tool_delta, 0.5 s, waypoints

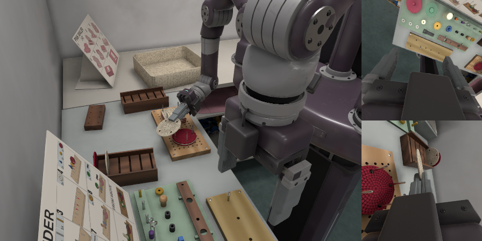R -22 601 856, -61 32 -72, -36 -93 -11, 4. L 99 298 269, 0 100 0, -51 0 86, 94. Base. Camera 718, 0 58 82, 100 -1 0

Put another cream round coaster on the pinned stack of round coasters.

R508463444470503479496 L500500500 B500500500
